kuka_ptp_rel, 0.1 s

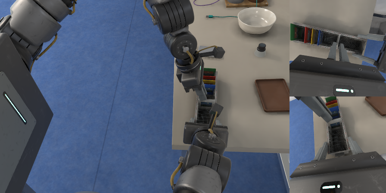R joints 77 -3 -96 71 -27 2 -104, 548 238 35, 8 81 -58, 99 -10 0, 63. L joints -56 140 37 117 -44 -8 153, 543 320 73, 34 -4 -94, -11 -99 0, 11. Torso joints 694. Camera 473 -235 688, -13 66 -74, 99 9 -10

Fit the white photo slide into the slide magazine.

R: PTP_REL {A1 -0.12, A2 0.06, A3 0.03, A4 -0.03, A5 0.16, A6 0.12, A7 -0.10}
R: GRIP(50.0)
L: PTP_REL {A1 2.80, A2 -0.38, A3 0.13, A4 1.27, A5 -1.24, A6 1.77, A7 0.81}
